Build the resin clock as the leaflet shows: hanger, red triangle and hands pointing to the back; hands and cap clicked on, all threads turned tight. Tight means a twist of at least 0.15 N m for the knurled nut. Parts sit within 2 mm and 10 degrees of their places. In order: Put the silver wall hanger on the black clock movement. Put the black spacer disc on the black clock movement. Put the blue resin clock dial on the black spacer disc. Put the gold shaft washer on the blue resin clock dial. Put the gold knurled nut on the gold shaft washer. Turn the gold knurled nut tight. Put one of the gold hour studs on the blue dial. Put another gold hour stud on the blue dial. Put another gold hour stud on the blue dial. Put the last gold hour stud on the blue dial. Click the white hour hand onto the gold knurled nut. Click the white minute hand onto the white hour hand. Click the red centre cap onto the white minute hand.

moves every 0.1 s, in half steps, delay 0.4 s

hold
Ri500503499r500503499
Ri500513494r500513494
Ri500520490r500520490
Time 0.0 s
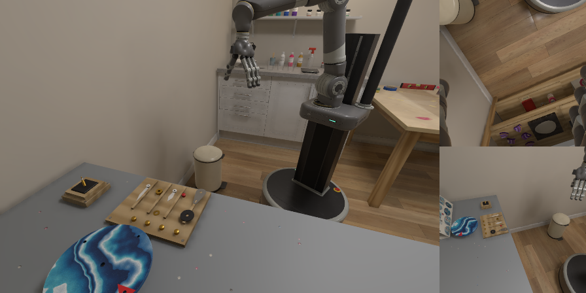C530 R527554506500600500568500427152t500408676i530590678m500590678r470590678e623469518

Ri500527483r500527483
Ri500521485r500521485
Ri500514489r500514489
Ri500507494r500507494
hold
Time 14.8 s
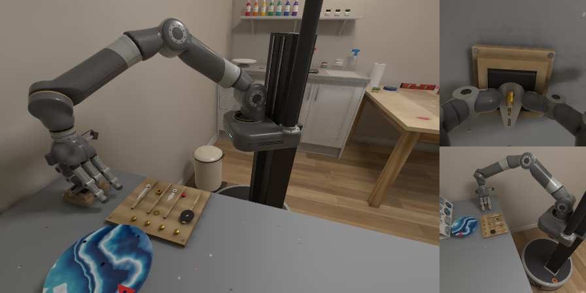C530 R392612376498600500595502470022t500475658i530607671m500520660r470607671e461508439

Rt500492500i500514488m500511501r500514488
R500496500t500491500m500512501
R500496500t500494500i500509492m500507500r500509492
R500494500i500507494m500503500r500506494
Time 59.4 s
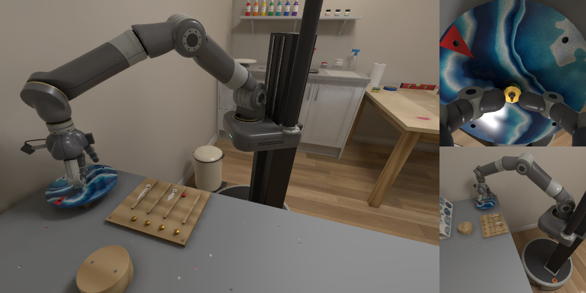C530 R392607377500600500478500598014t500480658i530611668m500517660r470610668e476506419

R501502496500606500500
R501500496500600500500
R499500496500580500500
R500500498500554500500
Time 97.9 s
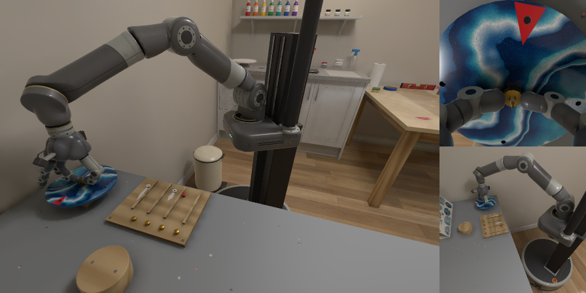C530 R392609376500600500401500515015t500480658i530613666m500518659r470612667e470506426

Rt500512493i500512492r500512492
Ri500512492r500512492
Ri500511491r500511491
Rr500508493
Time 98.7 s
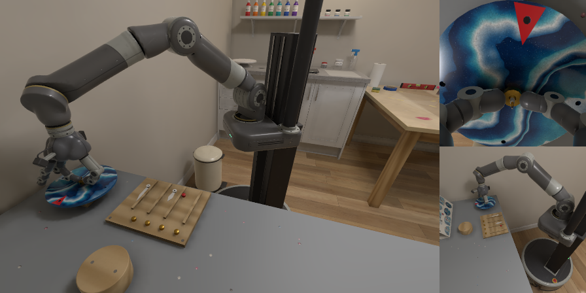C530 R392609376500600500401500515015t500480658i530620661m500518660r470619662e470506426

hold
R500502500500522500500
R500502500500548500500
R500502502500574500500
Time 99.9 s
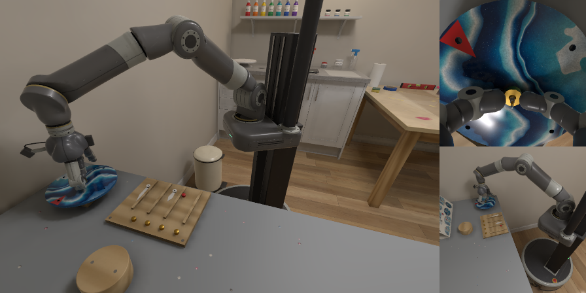C530 R392608376500600500474500596015t500480658i530626655m500518660r470618663e475507419

R500506502500564500500
R500506502502536500500
R500506502502514500500
hold
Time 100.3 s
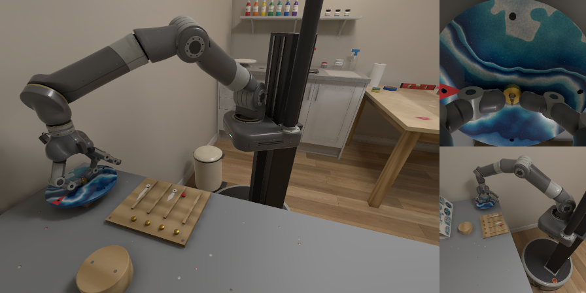C530 R392608376500600499548501588014t500480657i530626655m500517659r470618663e479508414

hold
Rt500507497m500489495r500503498
Rt500501500m500499500r500501500
R500504502t500499500m500501500
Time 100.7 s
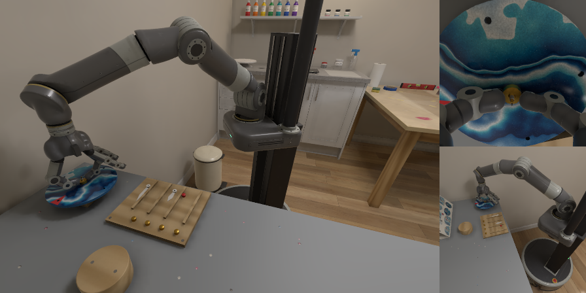C530 R392608376500600500561500579015t500479657i530626655m500517659r470618663e479509412

R500502500t500497500m500503500r500499501
R500496500t500496500m500504500
R500486502500502500500
R500476502i500499501r500503498
R500474500m500501501r500504496
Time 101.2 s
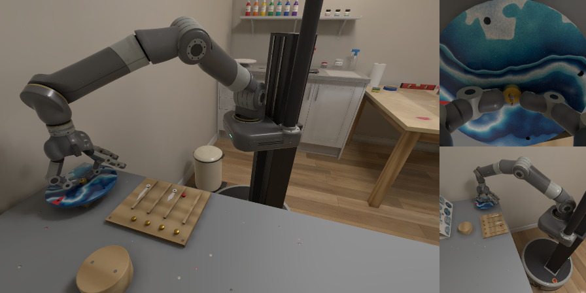C530 R392608376500600500561500579016t500479658i530626655m500518659r470619662e479509412

R500484500m500501501r500505496
Ri500499501r500505496
hold
Rr500504496
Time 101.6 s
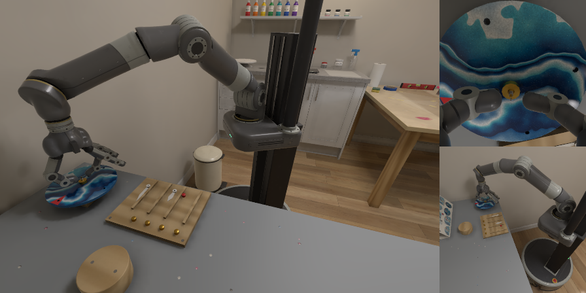C530 R392604376500600500562500578023t500475657i530626656m500521659r470619662e480507413

Rt500504500m500497500
R502494498500496500500t500502500i500498502m500497499r500499501
R507490495500490500500t500503500i500500501m500498500r500501499
R522486488500470500500t500501500i500499502m500498499r500499501
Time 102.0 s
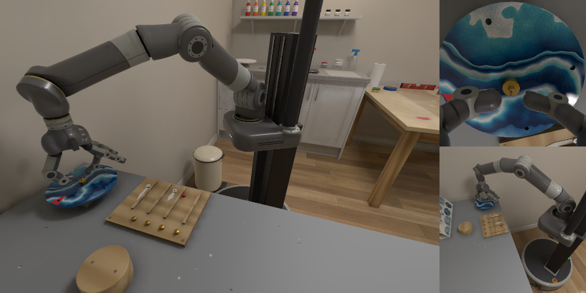C530 R392603376500600500562500578024t500475658i530625656m500522660r470623658e480507413

R539488479500446500500t500501500i500501500m500499500r500501499
R555492468500422500500i500498501m500498499r500499501
R566498459500406500500t500499500i500500499m500501501r500501499e523466516
R570500459500400500500t500501500m500501501
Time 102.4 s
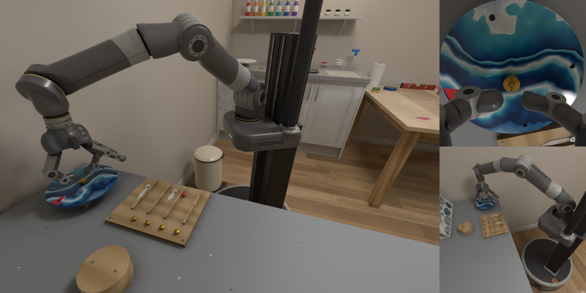C530 R395602375500600500553500585018t500478658i530625657m500519660r470624658e482505414

R570498459500400498500
R571500456500400498500i500501500
R572500458500400500500
R572504460500400500500
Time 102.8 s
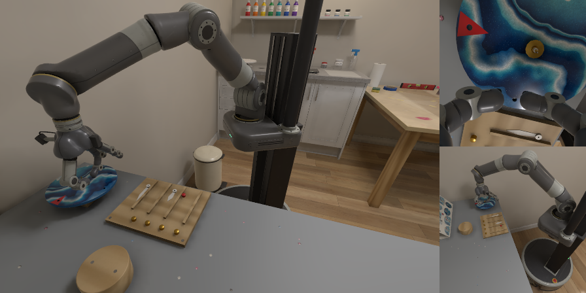C530 R408601367499600500488500599018t500478658i530623657m500519660r470624657e487498417

R570508459500402500500
R570518459502402498500
R568526459502404498500
R557534467500418500500
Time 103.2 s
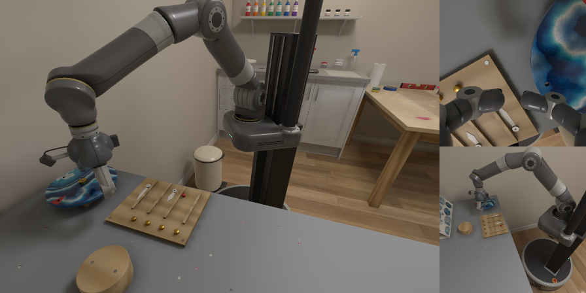C530 R424601358499600500421500562017t500479658i530625657m500519660r470625657e491493419

R542536476500438500500
R524530485500466498500
R511524494500488498500
R502514500
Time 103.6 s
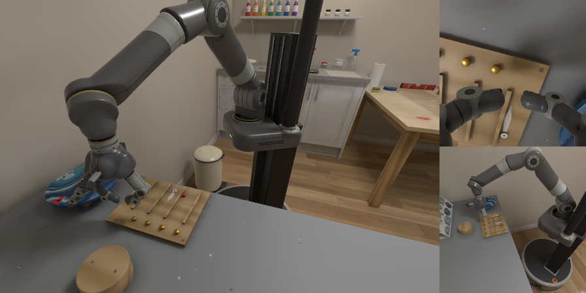C530 R438607349499600500400499495017t500479658i530625657m500519660r470625657e493493418

R500504500498500500500
hold
hold
R500500500
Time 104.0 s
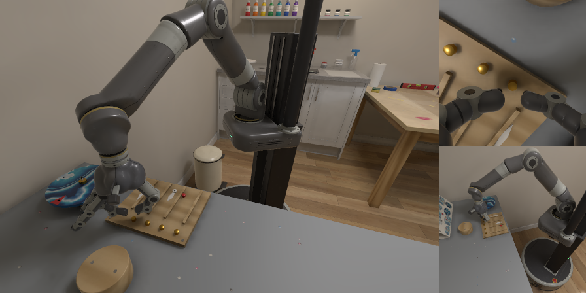C530 R442612347500600501402500479017t500479658i530625657m500519660r470625657e492495417

R500504500
R498508500
R498514498
R498516498
R500518500
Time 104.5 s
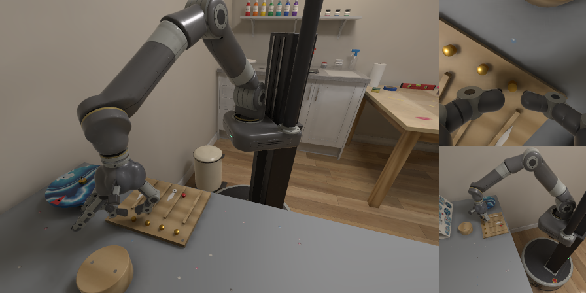C530 R442612347500600500402500479017t500479658i530625657m500519660r470625657e492494417

R500514502
R500510502
R500504500
hold
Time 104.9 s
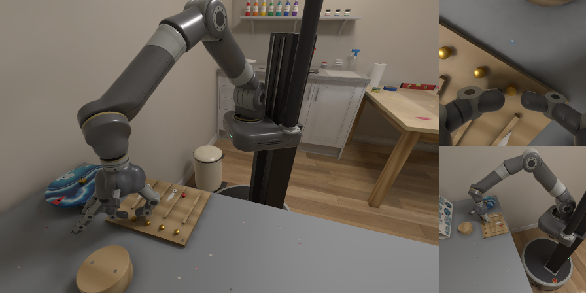C530 R441615347500600500402500479017t500479658i530625657m500519660r470625657e491496416

hold
hold
Rt500505500m500495500
hold
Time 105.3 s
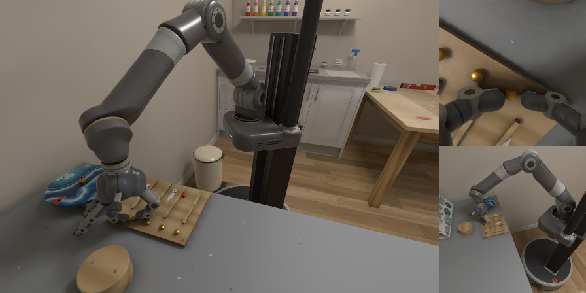C530 R441617347500600500402500479017t500479658i530625657m500519660r470625657e490496416

Rm500495500
Rt500504500m500495500
Rm500495500
Rt500499500m500499500
Rt500500499i500498501m500497498r500497503
Ri500496503r500493506
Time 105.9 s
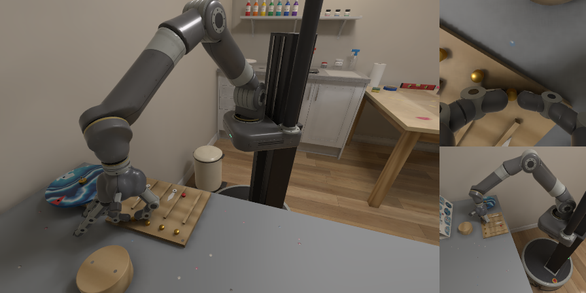C530 R441617347500600500402500479008t500483658i530625657m500514660r470625657e490496416

Rt500502499i500495504m500497498r500493506
Ri500493506m500497499
Ri500493505r500495504
Ri500493505
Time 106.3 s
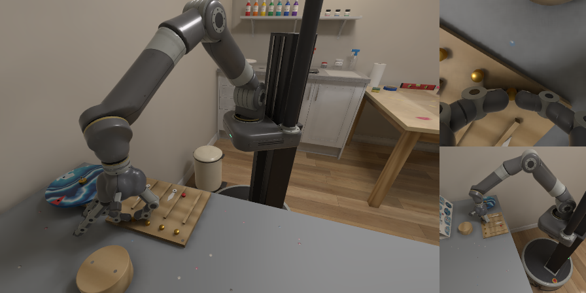C530 R441617347500600500402500479006t500483658i530623659m500512660r470624658e490496416

hold
R500496500i500497502r500498501
R500488500
R491472504500496500500r500498501
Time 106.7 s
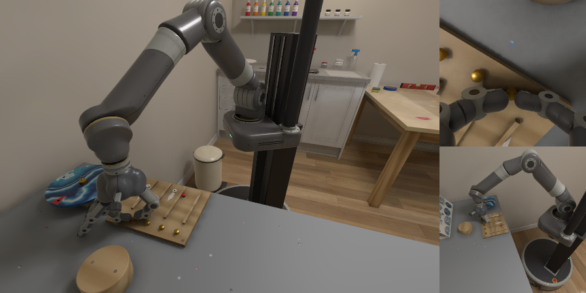C530 R441617347500600500402500479006t500483658i530615665m500512660r470616664e490496416

R478454512500492500500r500497502
R452442525500484500500
R422436541500476500500
R402444553502470500500
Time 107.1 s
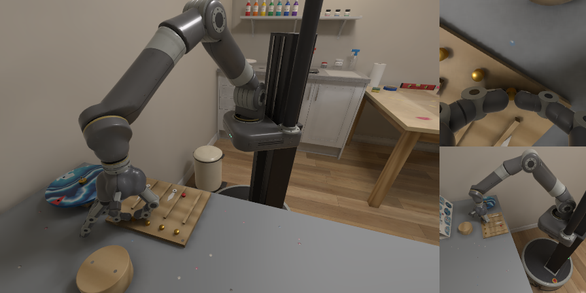C530 R441615347500600500402500479005t500483658i530611667m500512660r470613666e491495417

R389458559502466500500
R383474560500462500500
R379488561500460500500
R379500563500460502500
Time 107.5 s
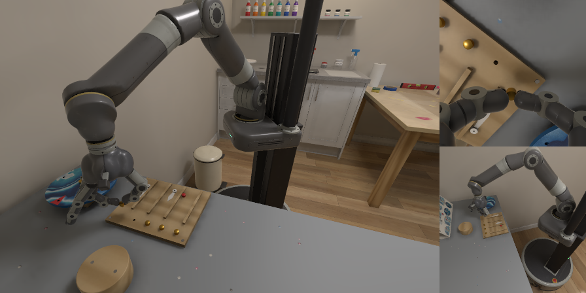C530 R428602354499600500406499465005t500483658i530611667m500512660r470611668e486494423

R379510563500462502500
R383516560500464502500
R388522557500464502500
R411522547500472502500
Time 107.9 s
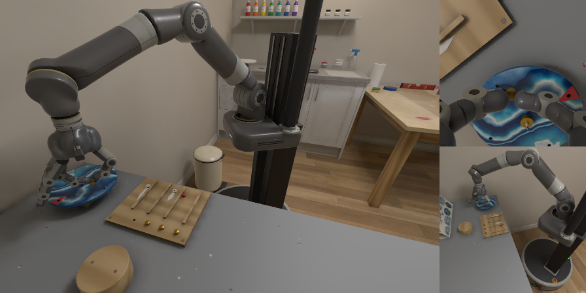C530 R402597367500600500421500439005t500483658i530611667m500512660r470611668e473501429

R443518531500482502500
R472510515500490502500
R491504504
hold
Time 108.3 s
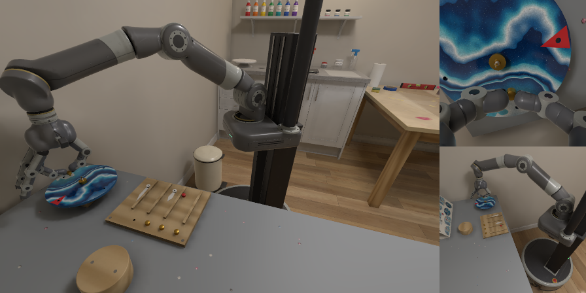C530 R377601380499600500440500420005t500483658i530611667m500512660r470611668e459517432

R500500498500500502500
hold
hold
hold
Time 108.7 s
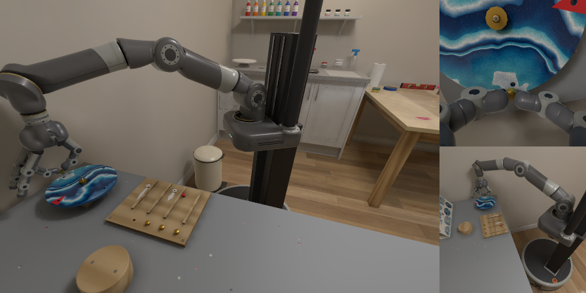C530 R371603383499600500446499416005t500483658i530611667m500512660r470611668e457520432

hold
R502498500
hold
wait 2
R500500500
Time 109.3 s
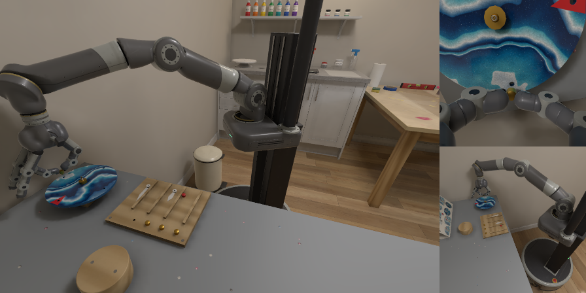C530 R371603383498600500446499416005t500483658i530611667m500512660r470611668e457520432

R500502498
R500508498502500500500
R502512498
R502514500
R500514500
R500512500
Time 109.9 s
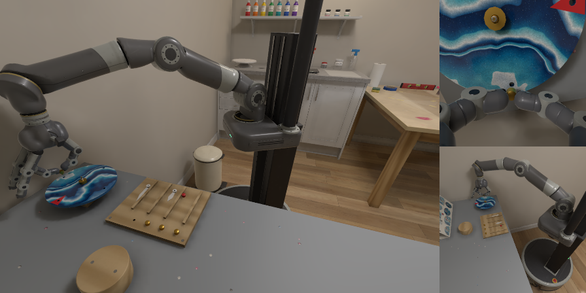C530 R372604382498600500446499416005t500483658i530611667m500512660r470611668e457521432

R500508500
hold
hold
Rm500498499
